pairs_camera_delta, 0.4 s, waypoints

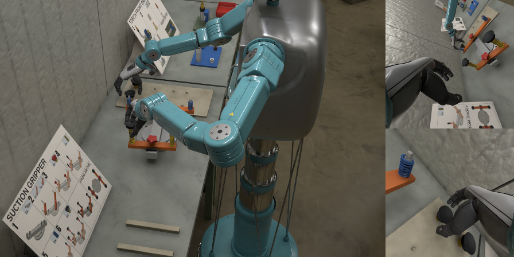R -271 -158 2217, -1 78 63, -100 1 -3, 66, tips 15 6 124, 24 87 125, 7 88 126. L -199 -7 1668, -43 67 61, 19 73 -66, 52, tips 16 -13 125, 24 -80 125, 6 -80 125. Base. Camera 2167, 1 -78 -63

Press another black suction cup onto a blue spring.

R: position x=+0 y=+3 z=+2 grip=-13 thumb thumb_x=+0 thumb_y=+9 thumb_z=+0 index index_x=+0 index_y=-8 index_z=+0 middle middle_x=+0 middle_y=-8 middle_z=+0 | L: position x=+0 y=+0 z=+0 rotation rx=+0.0 ry=+0.4 rz=+0.0 grip=+1 thumb thumb_x=+0 thumb_y=+0 thumb_z=+0 index index_x=+0 index_y=-1 index_z=+0 middle middle_x=+0 middle_y=+0 middle_z=+0 | base forward=-1 left=+0 turn_left=+0.0
